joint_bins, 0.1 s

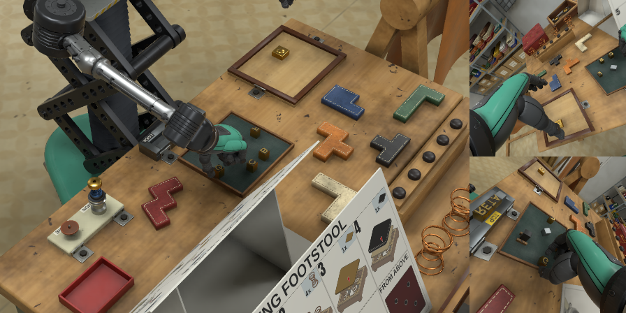R joints 96 47 -102 46 136 -78 -90, 595 -351 32, 0 0 -100, 17 99 0, 16, tips 15 26 124, 15 69 125, 7 44 74, -10 40 66, -21 39 60. L joints 108 17 -77 99 65 -98 77, 495 -47 240, 0 0 -100, -100 0 0, 96, tips 15 12 123, 21 -106 124, 4 -106 125, -13 -107 122, -28 -104 102. Torso joints 233. Camera 1206 -1244 1175, -38 59 -72, 83 56 2

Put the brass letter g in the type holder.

128 128 128 128 128 128 128 13 128 129 128 128 128 128 128 128 128 128 128 128 128 128 128 128 128 128 128 128 128 128 255 128 128 128 128 128 128 128 128 128 128 128 128 128 128 128 128
